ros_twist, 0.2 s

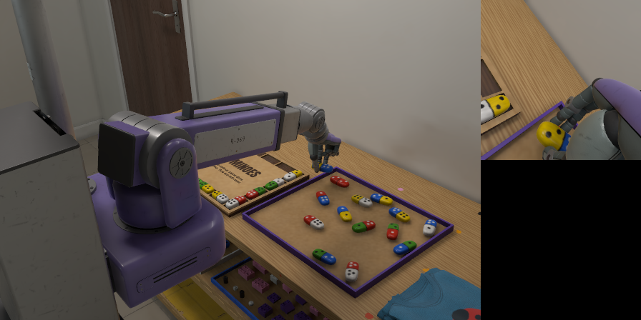R 654 174 83, 0 -1 -100, 92 39 -1, 24, tips 15 27 122, 24 65 123, 7 66 122, -8 28 66, -17 31 58. Base. Camera -310 -810 883, 50 71 -49, 80 -60 -6

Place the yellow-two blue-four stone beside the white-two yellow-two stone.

twist: {linear: {x: -0.006, y: 0.069, z: -0.002}, angular: {x: 0.01, y: 0.00, z: 1.45}}
gripper: {position: 0.009}
thumb: {thumb_x: 0.000, thumb_y: 0.000, thumb_z: 0.000}
index: {index_x: 0.000, index_y: 0.000, index_z: 0.000}
middle: {middle_x: 0.000, middle_y: 0.000, middle_z: 0.000}
ring: {ring_x: 0.000, ring_y: 0.000, ring_z: 0.000}
little: {little_x: 0.000, little_y: 0.000, little_z: 0.000}
cmd_vel: {linear: {x: 0.000, y: 0.000}, angular: {z: 0.00}}
